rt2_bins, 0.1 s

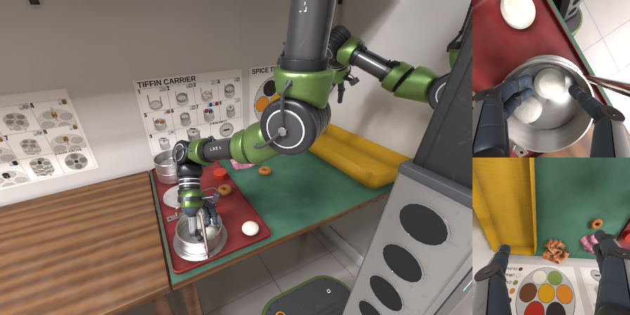R 417 -202 303, 18 0 -98, -17 99 -3, 126, tips 0 -75 146, 12 74 147, -12 74 147. L 245 379 50, -18 -19 -97, -79 62 2, 56, tips 0 36 146, 12 -38 146, -12 -36 147. Base. Camera -228 466 570, 80 -33 -50, -40 -92 -4

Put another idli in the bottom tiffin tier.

0 128 128 128 128 128 128 0 128 128 128 128 128 128 128 128 128 128 128 131 128 128 128 138 128 128 128 128 128 128 128 128 128 128 128 128
